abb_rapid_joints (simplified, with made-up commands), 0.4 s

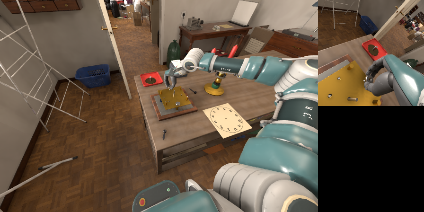R joints 112 66 -117 104 -97 46 -157, 572 -262 945, 0 0 -100, 95 31 0, 17, tips 16 30 125, 24 61 125, 6 64 125, -10 43 56, -22 42 51. Torso joints 640. Base. Head -20 50. Camera 126 -31 1357, 60 -22 -77, -34 -94 0
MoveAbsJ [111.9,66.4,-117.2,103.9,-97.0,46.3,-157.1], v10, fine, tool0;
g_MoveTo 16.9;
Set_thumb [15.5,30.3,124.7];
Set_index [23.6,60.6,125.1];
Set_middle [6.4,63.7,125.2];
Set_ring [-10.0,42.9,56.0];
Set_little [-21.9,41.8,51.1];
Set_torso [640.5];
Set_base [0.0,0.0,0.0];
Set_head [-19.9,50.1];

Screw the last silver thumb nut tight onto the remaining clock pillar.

MoveAbsJ [111.2,66.3,-117.3,103.9,-97.6,45.7,-156.7], v20, fine, tool0;
g_MoveTo 2.2;
Set_thumb [15.5,42.3,121.7];
Set_index [22.9,56.1,124.3];
Set_middle [6.1,57.0,122.5];
Set_ring [-10.1,43.1,55.8];
Set_little [-21.6,41.8,51.2];
Set_base [-0.1,0.0,0.0];
